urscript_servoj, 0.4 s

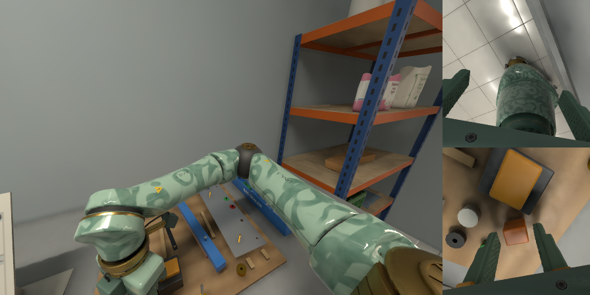R joints 114 29 -92 118 -120 108 -56, 453 -79 43, 0 0 -100, -94 -35 0, 42. L joints 65 96 -38 144 142 -116 119, 330 350 63, -7 -1 -100, 49 -87 -3, 110. Torso joints 154. Base. Head -46 20. Camera 221 -67 424, 65 -67 -35, -72 -70 0
servoj([1.9834, 0.5058, -1.5976, 2.0638, -2.0934, 1.8765, -0.9758]) # right
rq_move(158) # right
servoj([1.1314, 1.6695, -0.6571, 2.5123, 2.4711, -2.0235, 2.0726]) # left
rq_move(0) # left
set_torso([0.154])
set_base([0.000, 0.000, 0.0000])
set_head([-0.7995, 0.3547])

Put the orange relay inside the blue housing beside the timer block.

servoj([1.9610, 0.5060, -1.6126, 2.0660, -2.1145, 1.8567, -0.9638]) # right
set_base([0.000, 0.000, -0.0002])
